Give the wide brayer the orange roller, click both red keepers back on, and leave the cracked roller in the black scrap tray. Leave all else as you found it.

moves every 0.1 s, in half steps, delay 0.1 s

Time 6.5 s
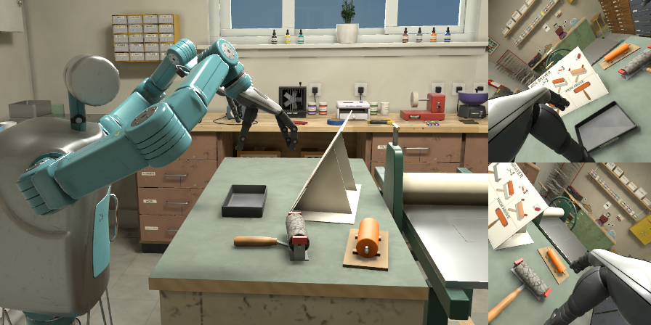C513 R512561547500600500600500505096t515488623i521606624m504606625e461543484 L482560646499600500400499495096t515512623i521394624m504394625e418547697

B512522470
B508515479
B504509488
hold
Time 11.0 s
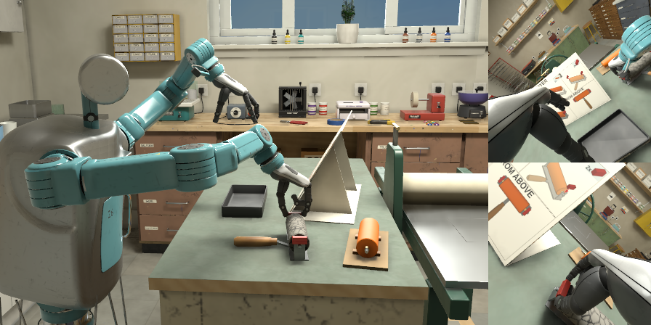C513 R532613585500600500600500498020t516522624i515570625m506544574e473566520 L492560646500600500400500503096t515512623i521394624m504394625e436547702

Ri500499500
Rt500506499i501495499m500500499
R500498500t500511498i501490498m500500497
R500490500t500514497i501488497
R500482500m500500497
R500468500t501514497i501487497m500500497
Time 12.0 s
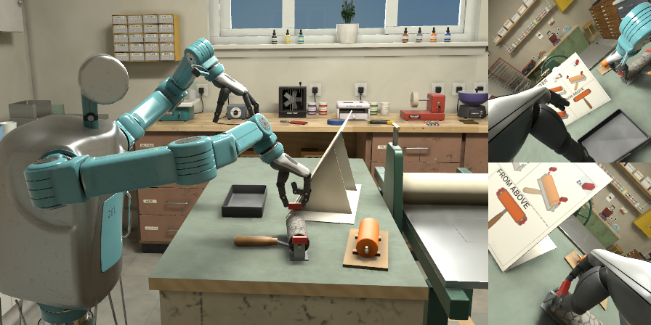C513 R532607585500600500600500498017t515524624i515568625m507544568e473563520 L492560646500600500400500503096t515512623i521394624m504394625e436547702

hold
Rm500500497
hold
R498500496
R488500477m500501498
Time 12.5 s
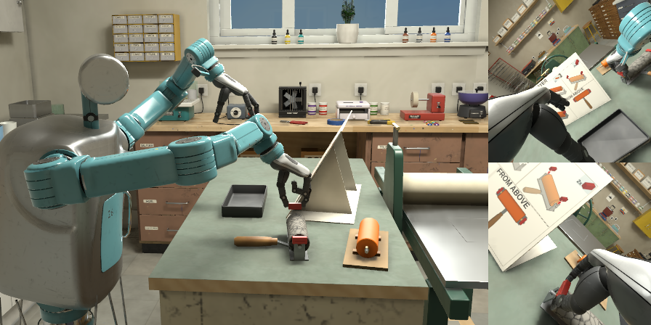C513 R532607585500600500600500498017t515524624i515568625m507544564e473563520 L492560646500600500400500503096t515512623i521394624m504394625e436547702

R477500451
R463500423
R455500405
R450500399499502502500
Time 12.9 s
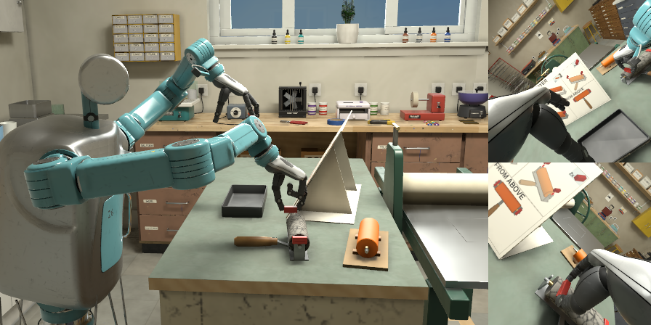C513 R528607575501600500600499498018t515524624i515568625m507545563e472563509 L492560646500600500400500503096t515512623i521394624m504394625e436547702

R449500397
R449498397
R449500397
R452512406
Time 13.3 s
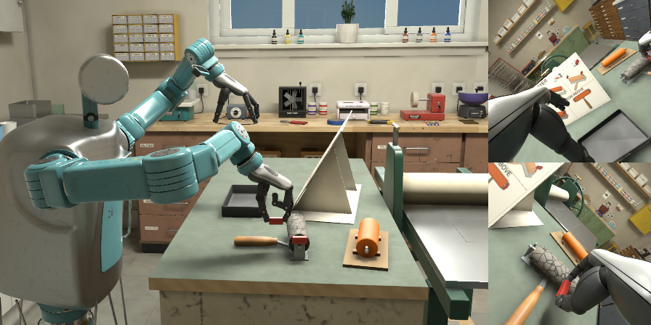C513 R517607554501600500600499497018t515524624i515568625m507545562e464563486 L492560646500600500400500503096t515512623i521394624m504394625e436547702

R459528416
R472552441
R483570464
R492566485
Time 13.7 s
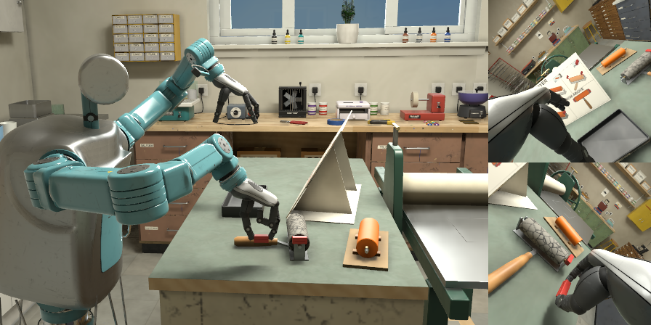C513 R508613536501600500600499497018t515524624i515568625m507545562e453567470 L492560646500600500400500503096t515512623i521394624m504394625e436547702

R498550496
R500526500
hold
hold
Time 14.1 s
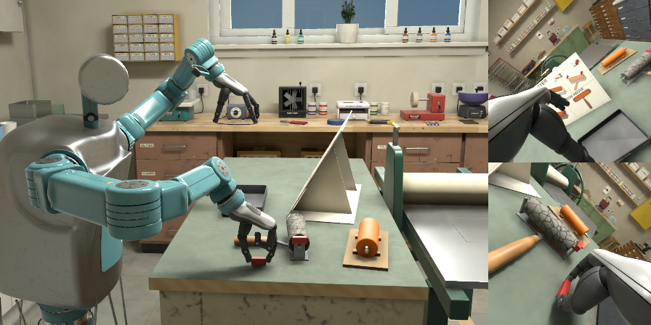C513 R507624534500600500600500497018t515524624i515568625m507545562e452572468 L492560646500600500400500503096t515512623i521394624m504394625e436547702

R500502500t501510498i502490498
R500504500t500503499i500497499
Rt500499500i500501500
Rt500499500i500501500
Rt500498500i500502500
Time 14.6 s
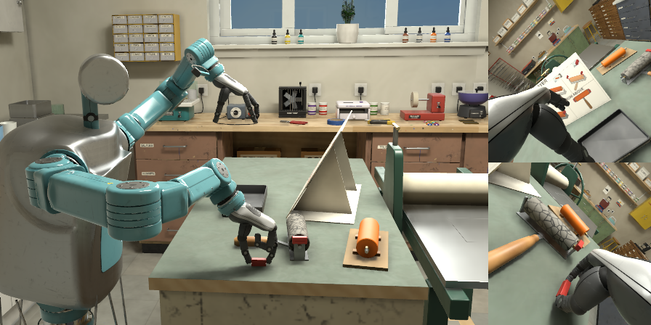C513 R507624535500600500600500497019t515523624i515569625m507545562e452573468 L492560646500600500400500503096t515512623i521394624m504394625e436547702

R500496500t500498500i500502500
R500476500t500494500i500506500m500500502
R503450500t500490500i500511500m500499506
R509428502m500498507
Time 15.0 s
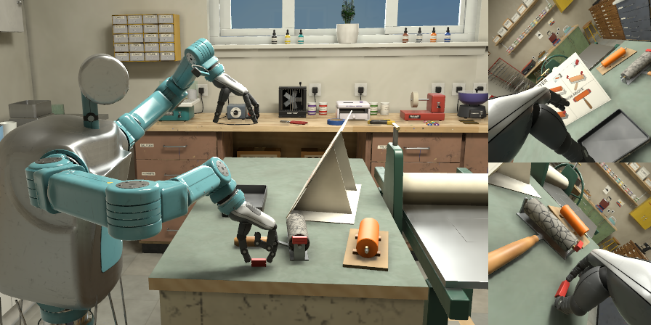C513 R507622535500600500600500497023t515520624i515572626m507545563e452572468 L492560646500600500400500503096t515512623i521394624m504394625e436547702

R519422506m500499507
R545438512m500500506
R569462518
R582484521
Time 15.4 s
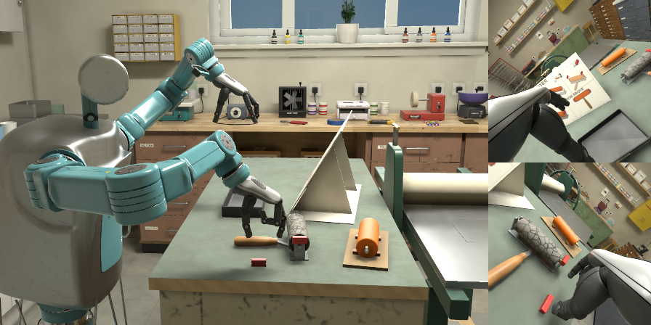C513 R512608536500600500600500497036t515512624i515581625m507543571e454565471 L492560646500600500400500503096t515512623i521394624m504394625e436547702

R582496521m500500501
R568500516
R548500512
R524502505
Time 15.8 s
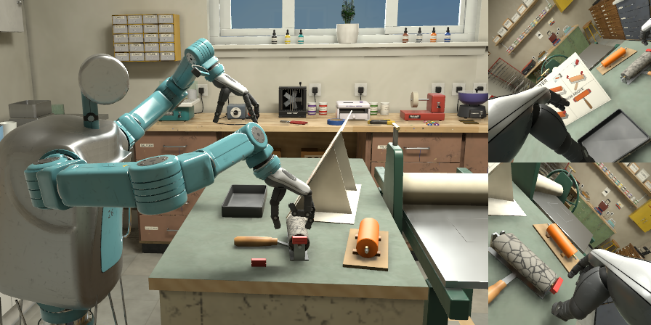C513 R529605540499600500600501497036t515511624i515582625m507543574e462564481 L493560646500600500400500503096t515512623i521394624m504394625e436547702

hold
R501500498
hold
R500502500t500503500i500497500
R499516502500502500500t500505500i500495500
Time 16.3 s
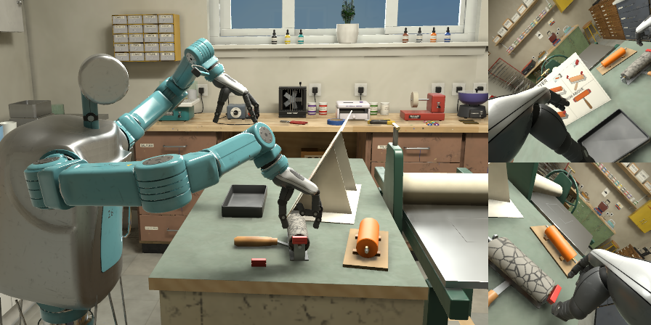C513 R532605541500600500600500497036t515511624i515582625m507543574e463565483 L492560646500600500400500503096t515512623i521394624m504394625e436547702

R497530500
R498534499t500504500i500495500
R498530499t500504500i500494500e500508497
R499522502t500504500i500494500e500500500
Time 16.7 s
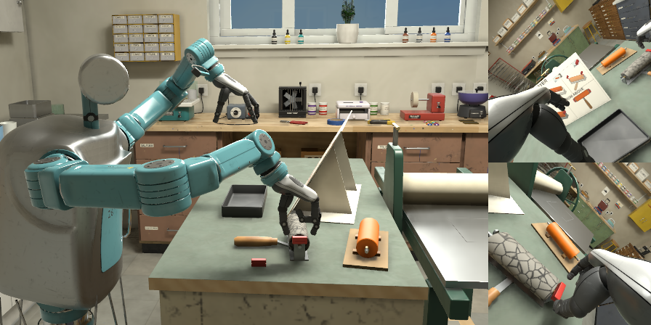C513 R531609541500600500600500496030t515516624i515577626m507543574e463567483 L492560646500600500400500503096t515512623i521394624m504394625e436547702

R500510500t500504500i500494500e500502500
R500504500t500504500i500494500
Rt500504500i500494500
Rt500504500i500499500
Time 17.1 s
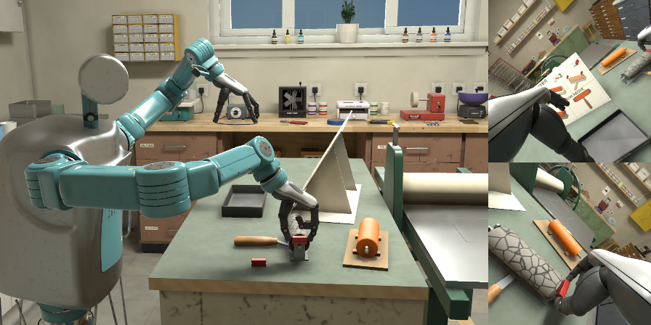C513 R531613541500600500600500497021t515520624i515570626m507543574e463568482 L492560646500600500400500503096t515512623i521394624m504394625e436547702

Rt500505500
Rt500504499i501493498
Rt501508498i502487497m500500497
R502498501t501512497i502483496
R500490500i502485496m500500497
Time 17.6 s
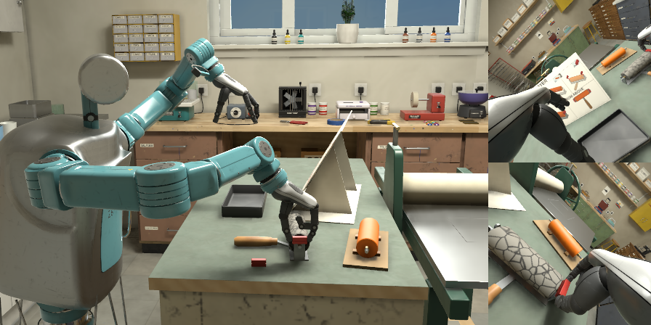C513 R531613541500600500600500496018t515523624i515568625m507543573e463568482 L492560646500600500400500503096t515512623i521394624m504394625e436547702

R499480502t501513497m500500497
R500468500m500500497
R500464500m500500497
R498472499
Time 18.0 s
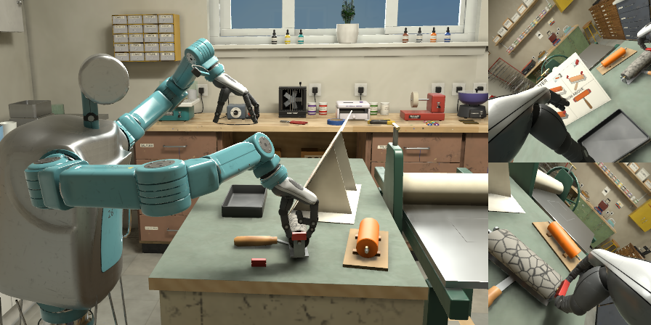C513 R531610541500600500600500497018t516522624i515566625m507543569e463566483 L493560646500600500400500503096t515512623i521394624m504394625e436547702

R500490500i502487497m500500497
hold
hold
R475492502m500501498 L510510479t500498501i500502501m500503500
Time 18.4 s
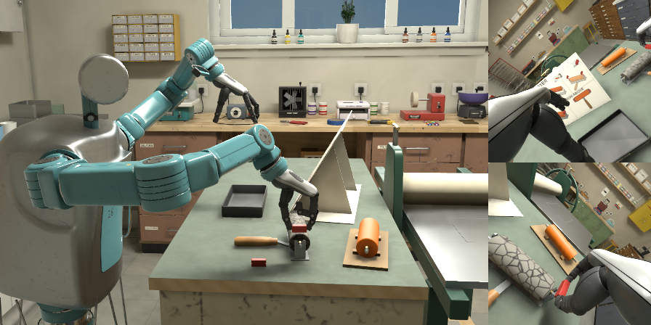C513 R531606541500600500600500497018t516523624i515566625m507543566e463565483 L492560646500600500400500503096t515512623i521394624m504394625e436547702

R445482502 L521524457t500492501i500508501m500508500
R419474501 L531536434t500489501i500511501m500512500
R402470503m500501498 L538544419t500488500i500512500m500512500
R395466505 L542548412t500492501i500504501m500502500
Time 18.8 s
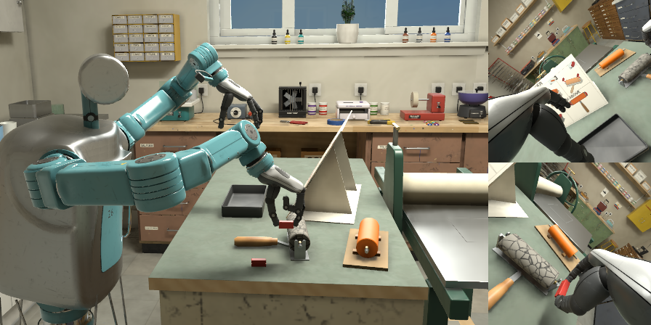C513 R524604541500600500600500496018t516523624i515566626m507544564e460563478 L495563640500600500400500503092t515507624i521400626m504399625e442546698

R393464505 L543548410t500499500i500501500m500501500e557488441
R391462503 L542548412t500495500i500502500m500502500
R393462505e476466482 L542548412t500485500i500510500m500507500
R398466504e481464489 L542548412t500499500i500501500m500503500
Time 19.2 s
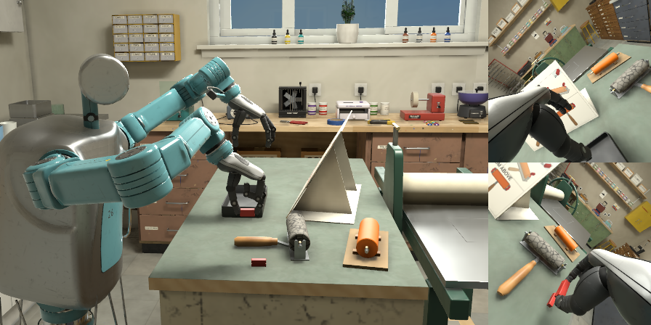C513 R499596542501600500600499497019t516523624i515566626m507545562e454558473 L506575619499600500400499503076t516498625i521408626m504406625e454543686

R410470504e482468493 L542548412
R429478502500498503500 L545548412
R452484503 L545548412
R475490502 L543548410
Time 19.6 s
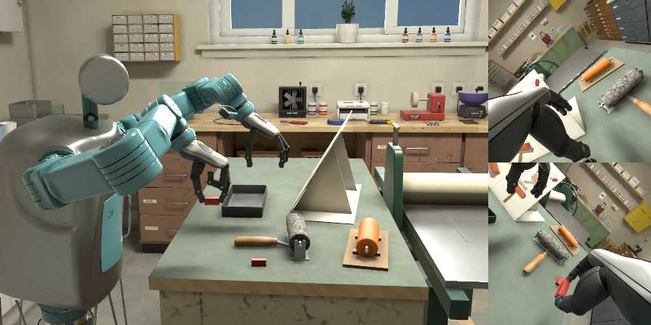C513 R480589543501600500600499497019t516523624i515566626m507545562e450552471 L515585600499600500400499503071t515496625i521409626m504409625e466545669

L542548412e531516413
L543548413500498497500
L543546413
R500502500500500500500 L541544419
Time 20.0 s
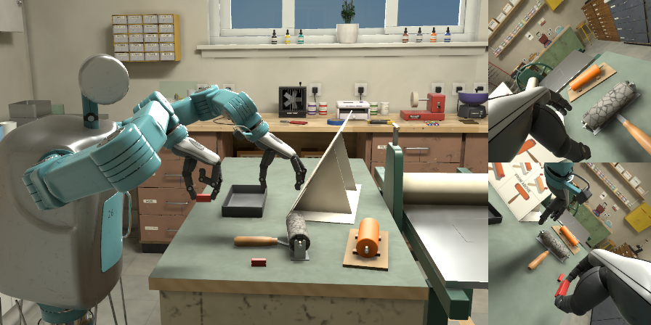C513 R476588543500600500600500497019t516523624i515566626m507545562e450550471 L524595581499600500400499503072t515497625i521409626m504409625e473549650

L536538428498500499500
L526530446
L519520463
L513510482
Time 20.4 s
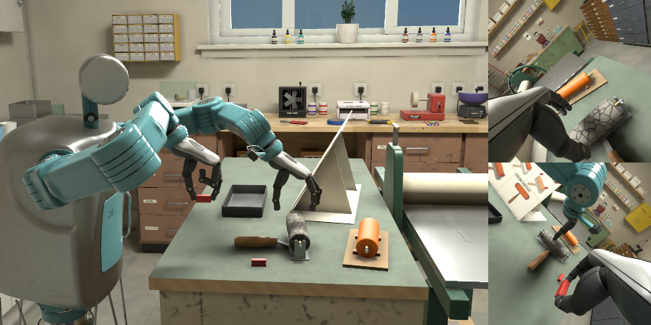C513 R476588543500600500600500497019t516523624i515566626m507545562e450550471 L531604565499600500400499502072t515497625i521409626m504409625e475556632

hold
hold
hold
L499526502t500496500i500503500m500505500
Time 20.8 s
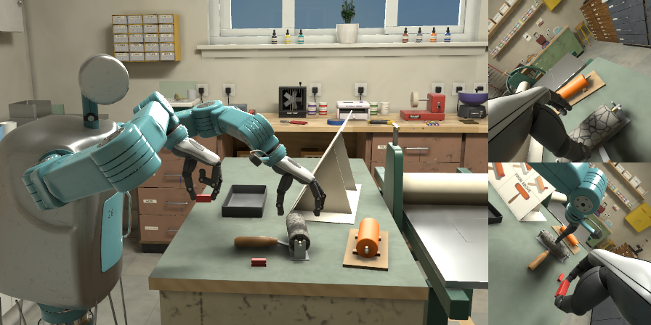C513 R476588543500600500600500497019t516523624i515566626m507545562e450550471 L533605563500600500400500502072t515497625i521409626m504409625e475557629

L499552502500498500500e503518505
L500562503m500505500
L500556500t500496500i500503500m500503500
L500542500
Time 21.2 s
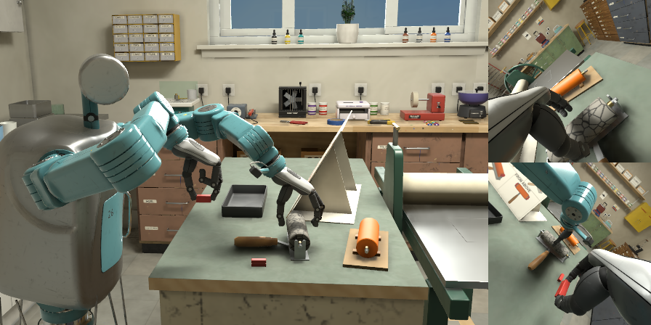C513 R476588543500600500600500497019t516523624i515566626m507545562e450550471 L532614563500600500400500501065t515493625i521412626m504414625e476561630

L500524500i500503500
L500510500t500501500i500499500
Lt500495500i500502500m500503500
Lt500499500i500501500m500501500
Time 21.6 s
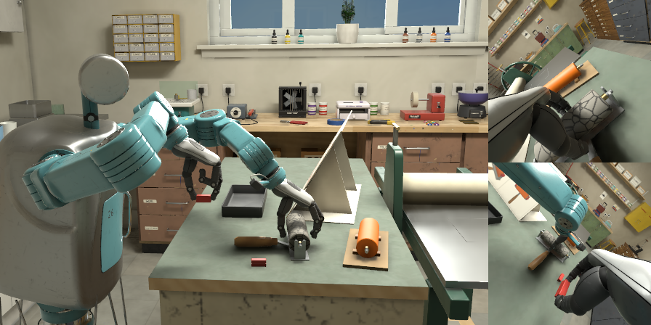C513 R476588543500600500600500497019t516523624i515566626m507545562e450550471 L532620563500600500400500501061t515491625i521414626m504416625e476564630

Lt500498500m500501500
Lt500499500m500503500
Lt500496500i500503500m500505500
Lm500505500
Lt500496500i500504500m500505500
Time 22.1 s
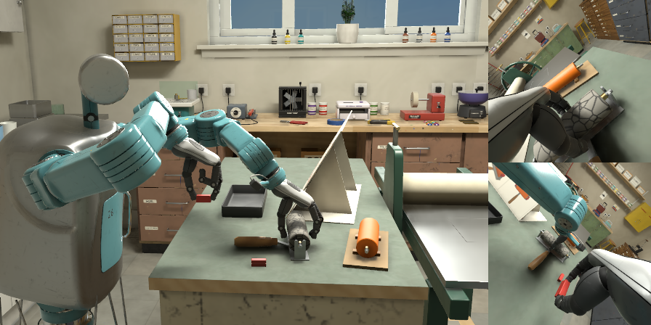C513 R476588543500600500600500497019t516523624i515566626m507545562e450550471 L532620563500600500400500501056t515488625i521415626m504418625e476564630

Lt500496500i500504500m500505500
Lt500501500i500504500m500505500
Li500505500m500502500
Li500505500m500500499
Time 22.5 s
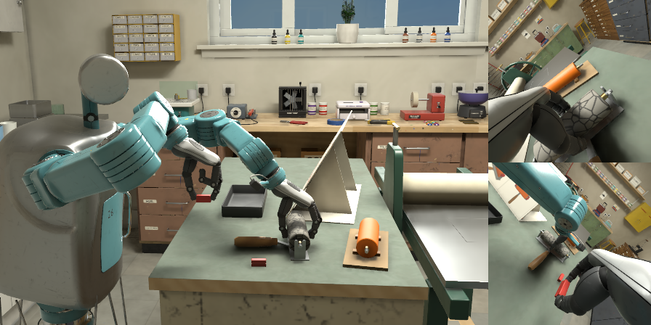C513 R476588543500600500600500497019t516523624i515566626m507545562e450550471 L532620563500600500400500501047t515485625i521421626m504425626e476564630

Li500506500
Li500506500
Lt500499499i500502499
Lt500490499i500507499m500503500
